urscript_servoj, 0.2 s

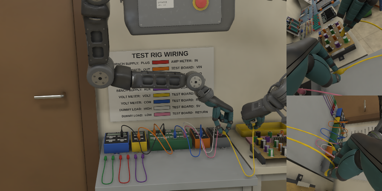R joints -19 79 -87 122 -93 -55 67, 85 -279 149, 64 -20 -74, 29 96 0, 0, tips 15 36 125, 17 52 126, 6 45 63, -10 42 57. L joints 24 8 -91 94 27 -48 4, 160 -190 115, -10 0 -99, -7 100 0, 0, tips 15 -37 124, 16 -58 126, 7 -44 65, -10 -41 57. Torso joints 589. Base. Camera -1296 153 610, 97 -3 -23, -4 -100 -4
servoj([-0.3233, 1.3735, -1.5170, 2.1252, -1.6270, -0.9579, 1.1760]) # right
rq_move(255) # right
set_thumb([0.015, 0.036, 0.125]) # right
set_index([0.017, 0.052, 0.126]) # right
set_middle([0.006, 0.045, 0.063]) # right
set_ring([-0.010, 0.042, 0.057]) # right
servoj([0.4132, 0.1442, -1.5898, 1.6360, 0.4771, -0.8438, 0.0636]) # left
rq_move(255) # left
set_thumb([0.015, -0.037, 0.124]) # left
set_index([0.016, -0.058, 0.126]) # left
set_middle([0.007, -0.044, 0.065]) # left
set_ring([-0.010, -0.041, 0.057]) # left
set_torso([0.589])
set_base([0.000, 0.000, 0.0000])

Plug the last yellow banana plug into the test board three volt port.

servoj([-0.3090, 1.3735, -1.5050, 2.1625, -1.5714, -0.9157, 1.1471]) # right
set_thumb([0.016, 0.048, 0.122]) # right
set_index([0.019, 0.041, 0.122]) # right
servoj([0.4574, 0.2123, -1.5845, 1.7251, 0.6033, -0.8699, 0.0460]) # left
set_thumb([0.016, -0.046, 0.121]) # left
set_index([0.018, -0.049, 0.122]) # left
set_middle([0.007, -0.044, 0.063]) # left
set_ring([-0.010, -0.042, 0.057]) # left
set_base([0.000, 0.000, 0.0003])
